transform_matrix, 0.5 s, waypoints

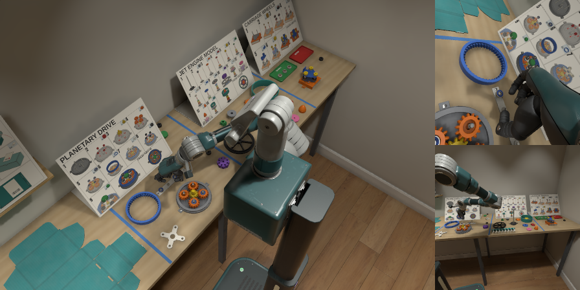R 456 -30 81, -2 1 -100, 80 60 -1, 19, tips 17 23 106, 17 71 108, 7 43 74, -10 40 66, -21 39 59. Base. Camera -150 525 1351, 34 -51 -79, -83 -56 0
matrix: -0.601 0.799 -0.020 0.456 0.799 0.601 0.012 -0.030 0.022 -0.009 -1.000 0.081; gripper: 0.019; thumb: 0.017 0.023 0.106; index: 0.017 0.071 0.108; middle: 0.007 0.043 0.074; ring: -0.010 0.040 0.066; little: -0.021 0.039 0.059
base: 0.000 0.000 0.000

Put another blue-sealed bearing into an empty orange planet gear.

matrix: -0.022 1.000 -0.004 0.494 1.000 0.022 0.004 -0.013 0.004 -0.004 -1.000 0.036; thumb: 0.016 0.023 0.106; index: 0.016 0.071 0.108; ring: -0.010 0.040 0.065; little: -0.021 0.039 0.060
